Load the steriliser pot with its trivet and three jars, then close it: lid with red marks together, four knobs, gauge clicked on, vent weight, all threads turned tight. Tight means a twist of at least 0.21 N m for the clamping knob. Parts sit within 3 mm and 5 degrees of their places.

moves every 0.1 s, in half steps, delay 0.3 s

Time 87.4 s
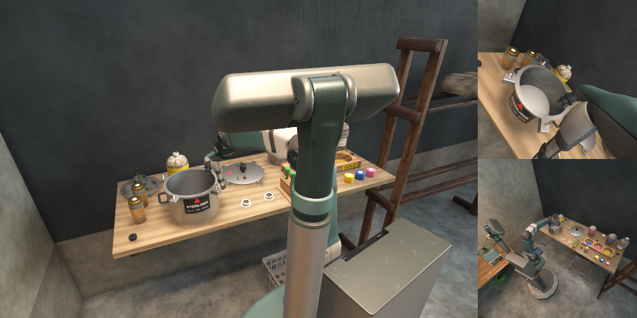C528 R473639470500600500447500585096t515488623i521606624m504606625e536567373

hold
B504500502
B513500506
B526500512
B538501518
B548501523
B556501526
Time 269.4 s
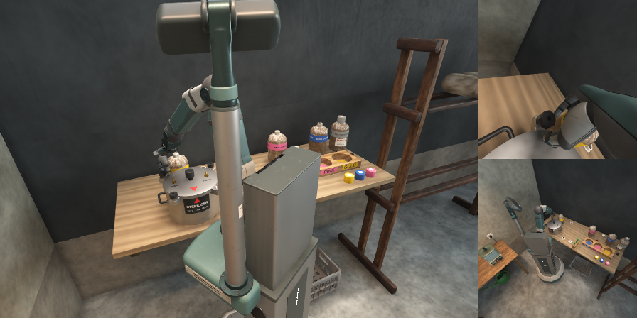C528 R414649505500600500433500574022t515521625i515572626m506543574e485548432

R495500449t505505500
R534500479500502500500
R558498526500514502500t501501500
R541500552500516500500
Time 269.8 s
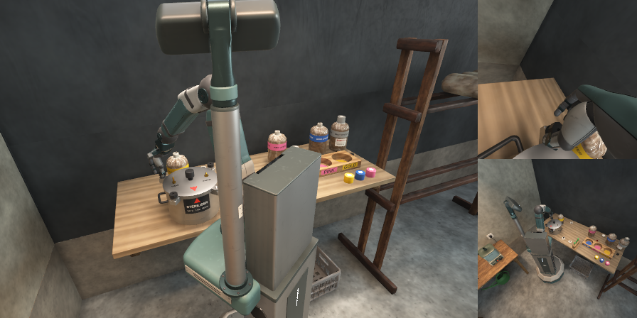C528 R407649500500600500427500569023t514520625i515572626m506543574e484548433

R507502551498510500500i499493499
R470500521500498500500
R444502475500486500500i500499500
R459500450500484500500
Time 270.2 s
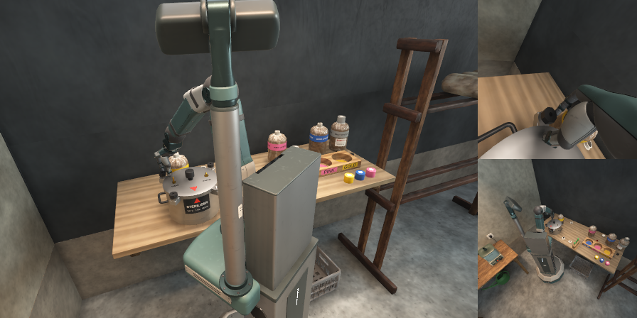C528 R415649505500600500433500574022t515522625i515574626m506543574e487547431

R495498449
R532500481500502500500
R558500526500514500500
R541500550500516500500
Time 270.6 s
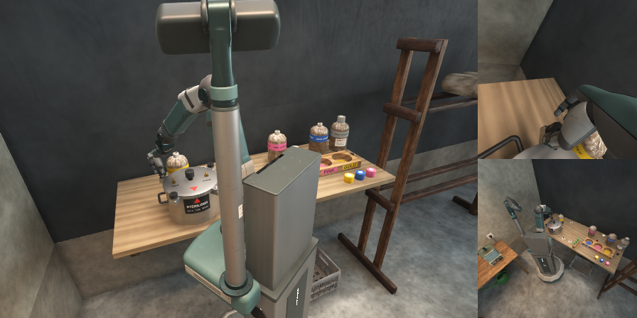C528 R408649500500600500428500569023t514520625i515573626m506543574e484548433

R507502551
R470500521500498500500i500497499
R444502475500486500500
R459500450500484500500
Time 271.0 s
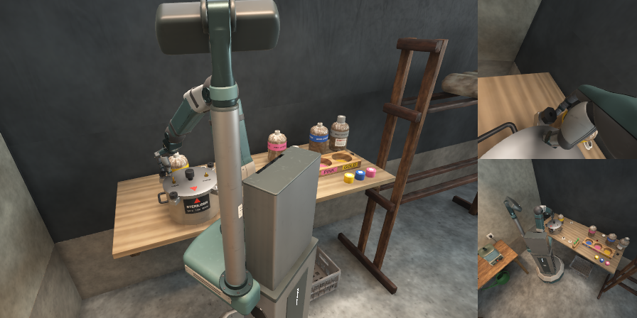C528 R415649504500600500433500574022t515521625i515574626m506543574e487547431

R495498449
R532500481500502500500
R558498526500514500500
R541500550500516500500
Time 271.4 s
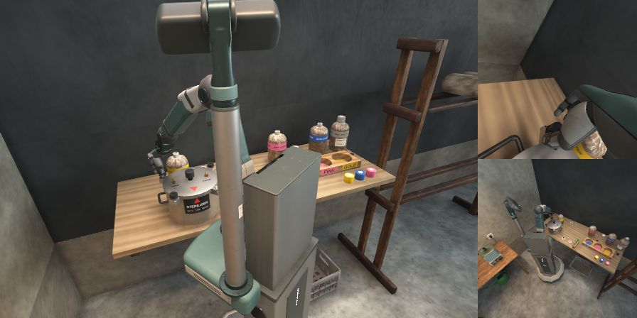C528 R407649499500600500427500569023t514520625i515572625m506543574e484548433

R507502551
R470500521500498500500i500497500
R444502475500486500500
R459500450500484500500
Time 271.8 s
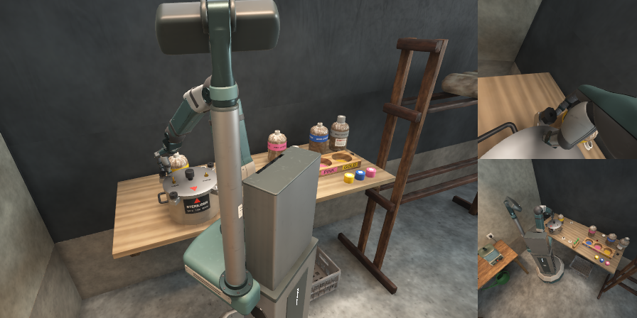C528 R415649504500600500433500574022t515521625i515573625m506543574e487547431

R497500451
R534500481500504502500
R558498526500514502500
R541500550500516500500i499500500
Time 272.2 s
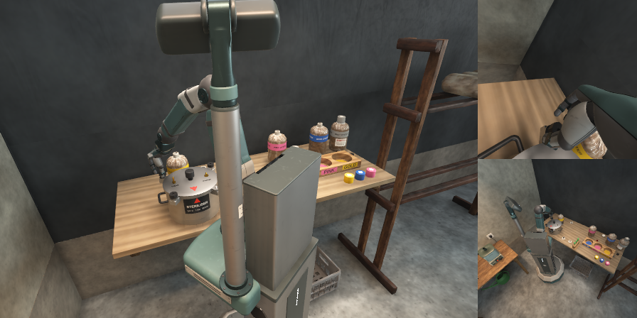C528 R407650499501600500427501569023t515520625i515572625m506543574e484548433

R507502551
R468500521500498500500i500497500
R444502475500486498500
R459500450500484500500i500499500
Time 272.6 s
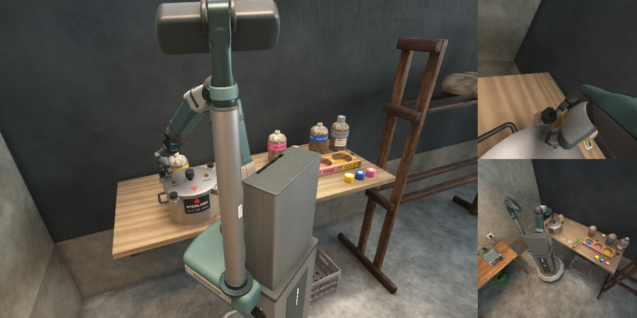C528 R415650504500600500433500575022t515521625i515574625m506543574e487547431

R495498449
R534500481500502500500
R558500526500514500500
R541500550500516500500
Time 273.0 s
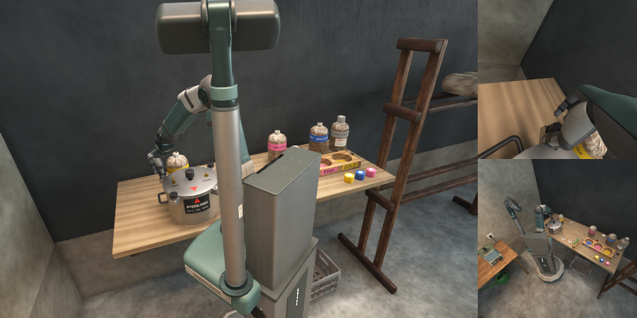C528 R407650500500600500428500569023t514520625i515572625m506543574e484548433

R507502551
R470500521500498500500
R444502475500486500500
R459500450500484500500
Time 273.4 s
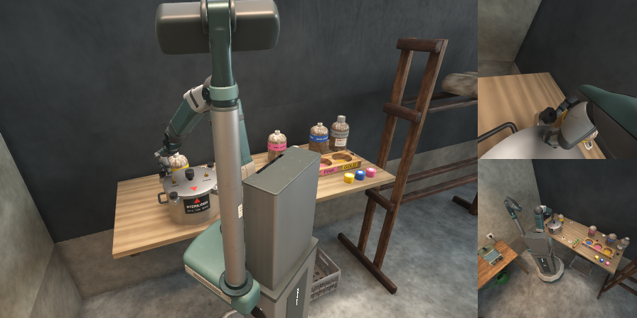C528 R415650504500600500433500574022t515521625i515573626m506543574e487547431

R495498451
R532500481500502500500
R558498526500514500500
R541500550500516500500
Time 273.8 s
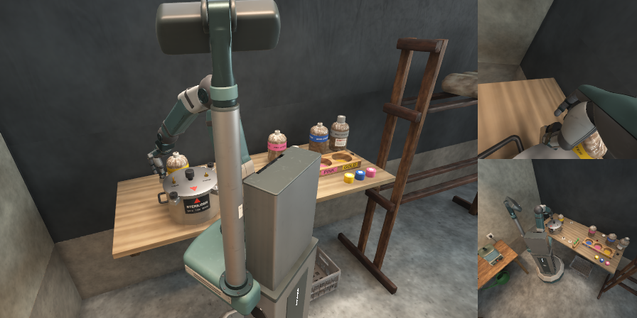C528 R407650500500600500427500569023t514520625i515573625m506543574e484548433

R507502551
R470500521500498500500
R444502475500486500500
R459500450500484500500
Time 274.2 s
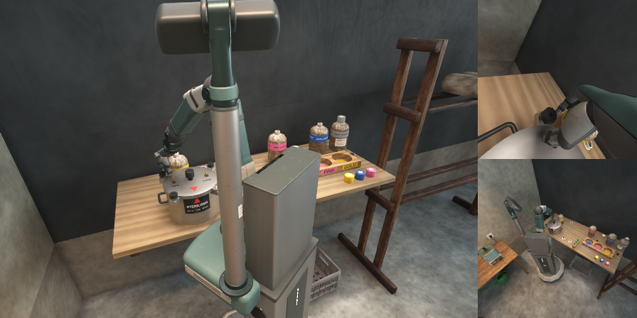C528 R415650504500600500433500574022t515521625i515573626m506543574e487547431

R495500449
R532500481500504500500t502503499
R558498526500514500500
R541500550500516500500
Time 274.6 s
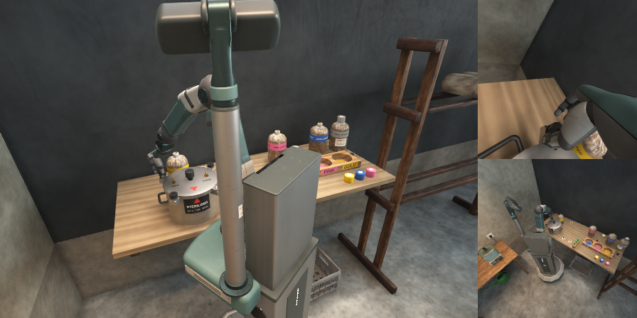C528 R407650500500600500427500569023t514520625i515573625m506543574e483548433

R507502551
R470500521500498500500
R444502475500486500500
R459500450500484500500
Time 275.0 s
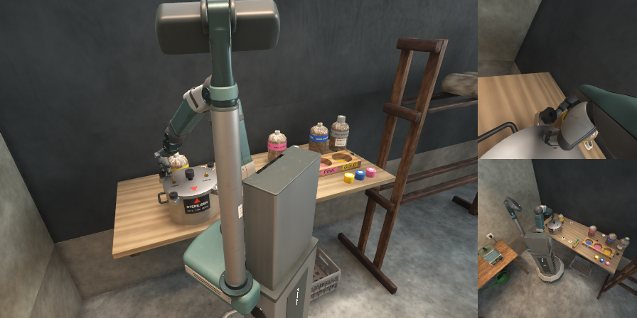C528 R415650504500600500433500574022t515522624i515573626m506543574e487547431

R495498449
R532500481500502500500t502503500
R558498526500514500500t500501500
R550500541500516500500
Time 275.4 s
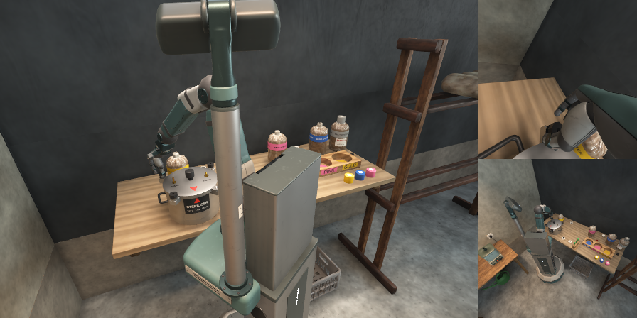C528 R407650500500600500427501569023t515520624i515573625m506543574e483548433

R530502525500510500500
Ri501495499
R502500502i500499500
hold
